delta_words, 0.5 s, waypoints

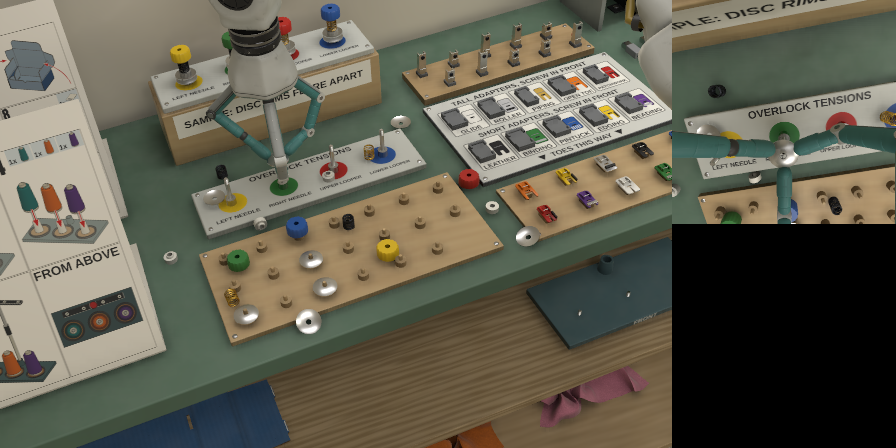R -139 703 823, 0 100 0, 95 0 -32, 22, tips 0 -16 166, 15 9 167, -15 9 167. Base. Camera 732, -6 70 71, 100 9 0

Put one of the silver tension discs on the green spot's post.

R right 1 down 13 close 15t500501500i497498499m504497498 B500500500
